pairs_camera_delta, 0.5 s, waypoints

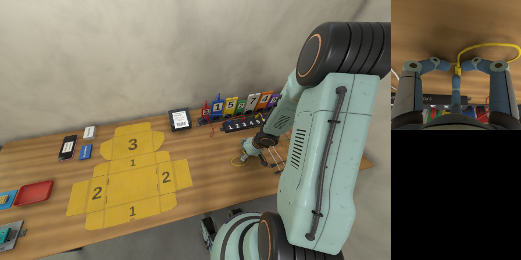R 270 124 798, -6 44 90, -98 -19 3, 24, tips 0 -20 133, 17 10 133, -17 10 131. Base. Camera 1509, 0 -58 -82

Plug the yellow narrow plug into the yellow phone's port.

position x=-6 y=+5 z=+3 rotation rx=-0.1 ry=+0.1 rz=+0.0 grip=+1 thumb thumb_x=+0 thumb_y=+0 thumb_z=+0 index index_x=+1 index_y=+1 index_z=+0 middle middle_x=-1 middle_y=+0 middle_z=+1 | base forward=+0 left=+0 turn_left=+0.0
